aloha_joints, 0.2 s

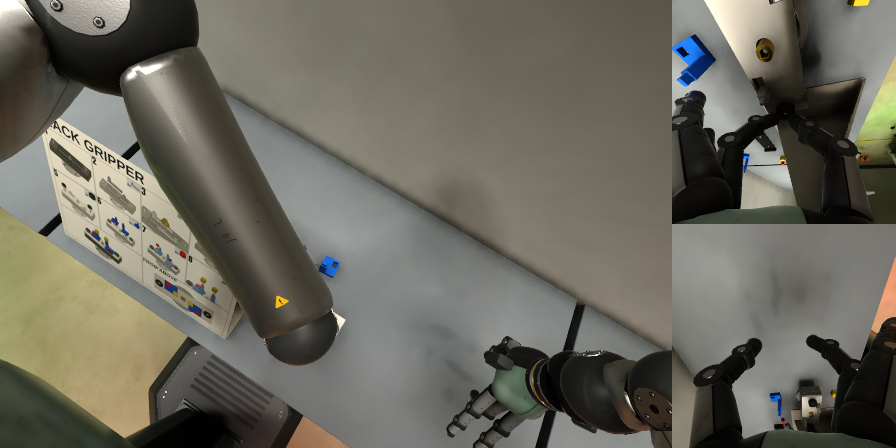R joints 116 76 -125 119 -79 0 -48, 405 -415 1006, -1 0 -100, -100 1 1, 52, tips 0 -35 145, 23 103 129, 0 34 147, -23 103 129. L joints 108 -21 -123 108 -67 9 -166, 345 -19 948, 12 32 -94, -94 33 -1, 9, tips 0 14 143, 23 -89 139, 0 -12 146, -23 -90 139. Torso joints 829. Base. Camera 274 -121 1582, 37 10 -93, 51 -85 11
[1.888, -0.360, -2.143, 1.892, -1.175, 0.165, -2.892, 0.07, 0.000, 0.014, 0.143, 0.023, -0.089, 0.139, 0.000, -0.012, 0.146, -0.023, -0.090, 0.139, 2.024, 1.333, -2.183, 2.081, -1.378, 0.005, -0.846, 0.41, 0.000, -0.035, 0.145, 0.023, 0.103, 0.129, 0.000, 0.034, 0.147, -0.023, 0.103, 0.129, 0.829, 0.000, 0.000, 0.000]

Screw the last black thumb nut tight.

[1.844, -0.312, -2.126, 1.822, -1.208, 0.249, -2.702, 0.17, 0.000, 0.020, 0.145, 0.023, -0.100, 0.131, 0.000, -0.018, 0.147, -0.023, -0.101, 0.130, 2.023, 1.330, -2.183, 2.080, -1.377, 0.005, -0.845, 0.41, 0.000, -0.036, 0.145, 0.023, 0.103, 0.129, 0.000, 0.034, 0.147, -0.023, 0.103, 0.129, 0.829, 0.000, 0.000, 0.000]
